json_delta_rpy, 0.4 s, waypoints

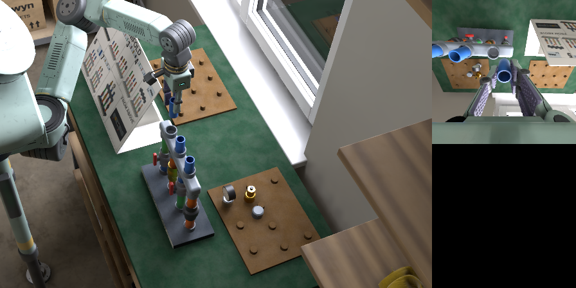R 582 -45 1089, 0 0 -100, -2 100 0, 24. Base. Camera 121 -1113 2431, 30 53 -79, 91 -40 8

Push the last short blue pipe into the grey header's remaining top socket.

{"arm": {"position": {"x": -17.2, "y": -29.6, "z": 6.0}, "rotation": {"roll": -0.2, "pitch": 0.4, "yaw": -0.3}, "grip": 0.00}, "base": {"forward": -0.2, "left": 0.2, "turn_left": 0.0}}
